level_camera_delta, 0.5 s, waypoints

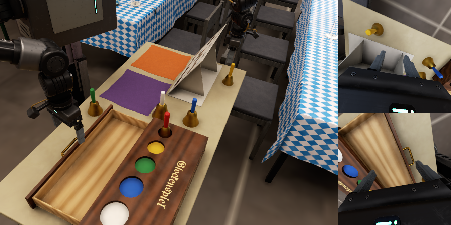R -278 695 601, 0 100 0, -81 0 59, 110. L 359 701 1135, -1 100 0, -28 0 -96, 51. Base. Camera 922, 6 69 72, 100 -8 0

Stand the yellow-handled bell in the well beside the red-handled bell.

R500500500 L551553585500500499500 B500500500
